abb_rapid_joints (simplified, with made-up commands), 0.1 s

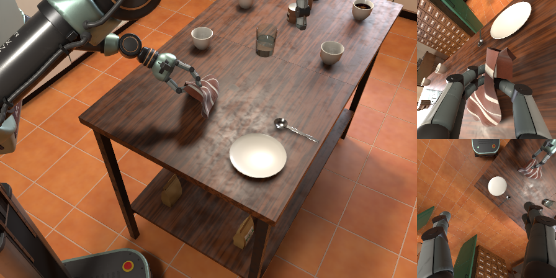R joints 111 -20 6 8 -115 -68, 622 -14 592, 0 0 -100, 0 100 0, 126, tips 0 -75 146, 12 74 147, -12 74 147. L joints -18 34 97 77 -27 -11, 507 323 121, 78 -38 -50, -62 -44 -65, 1, tips 0 12 146, 12 -6 148, -12 -6 148. Torso joints 941. Camera 357 -608 951, 13 64 -76, 98 -21 -1
T_ROB_R: MoveAbsJ [110.5,-20.4,5.5,7.7,-114.7,-67.6], v10, fine, tool0;
T_ROB_R: g_MoveTo 126.1;
T_ROB_R: Set_thumb [0.0,-74.9,145.6];
T_ROB_R: Set_index [11.5,73.6,146.7];
T_ROB_R: Set_middle [-11.5,73.6,146.7];
T_ROB_L: MoveAbsJ [-17.8,33.8,97.4,77.1,-27.0,-10.5], v10, fine, tool0;
T_ROB_L: g_MoveTo 0.5;
T_ROB_L: Set_thumb [0.0,12.0,146.4];
T_ROB_L: Set_index [11.5,-5.5,147.8];
T_ROB_L: Set_middle [-11.5,-5.8,148.3];
Set_torso [940.6];

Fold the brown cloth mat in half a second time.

T_ROB_R: MoveAbsJ [110.4,-20.4,5.7,7.6,-114.7,-67.6], v10, fine, tool0;
T_ROB_L: MoveAbsJ [-21.1,30.0,99.4,72.1,-23.5,-12.8], v200, fine, tool0;
T_ROB_L: g_MoveTo 0.0;
T_ROB_L: Set_thumb [0.0,-7.6,137.4];
T_ROB_L: Set_index [11.5,9.9,140.6];
T_ROB_L: Set_middle [-11.5,10.9,140.0];
